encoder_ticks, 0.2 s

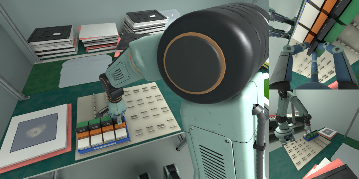R joints -25 17 111 -1 46 24, 363 192 869, -9 3 -99, 100 2 -9, 25, tips 0 -23 147, 16 11 145, -16 11 145. Torso joints 191. Base. Camera 52 190 1437, 63 -17 -75, -26 -96 0
1768,2247,3313,2040,2571,2320,25,0,-23,147,16,11,145,-16,11,145,191,0,0,2048

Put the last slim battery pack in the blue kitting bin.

1768,2246,3312,2040,2572,2320,30,0,-23,146,19,12,146,-20,12,147,191,0,0,2048
